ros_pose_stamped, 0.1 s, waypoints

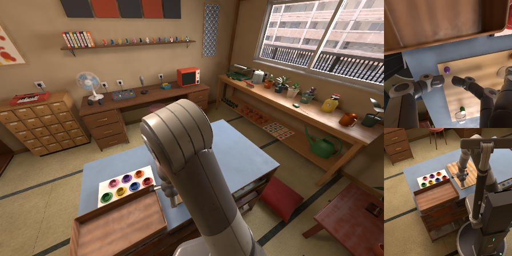R 421 143 78, 8 0 -100, 100 0 8, 14, tips 0 -20 158, 30 125 157, 0 18 160, -30 123 158. Base. Camera 24 135 854, 77 -20 -61, -25 -97 0
pose: {position: {x: 0.4209, y: 0.1434, z: 0.0776}, orientation: {x: 0.706, y: 0.707, z: 0.026, w: 0.028}}
gripper: {position: 0.0141}
thumb: {thumb_x: 0.0000, thumb_y: -0.0195, thumb_z: 0.1577}
index: {index_x: 0.0303, index_y: 0.1249, index_z: 0.1566}
middle: {middle_x: 0.0000, middle_y: 0.0179, middle_z: 0.1598}
ring: {ring_x: -0.0303, ring_y: 0.1234, ring_z: 0.1582}
base: {forward: 0.0000, left: 0.0000, turn_left: 0.000}

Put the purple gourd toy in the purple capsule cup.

pose: {position: {x: 0.4217, y: 0.1423, z: 0.0725}, orientation: {x: 0.705, y: 0.708, z: 0.027, w: 0.026}}
gripper: {position: 0.0138}
thumb: {thumb_x: 0.0000, thumb_y: -0.0202, thumb_z: 0.1577}
index: {index_x: 0.0303, index_y: 0.1250, index_z: 0.1565}
middle: {middle_x: 0.0000, middle_y: 0.0180, middle_z: 0.1597}
ring: {ring_x: -0.0303, ring_y: 0.1254, ring_z: 0.1562}
base: {forward: 0.0001, left: 0.0000, turn_left: -0.001}
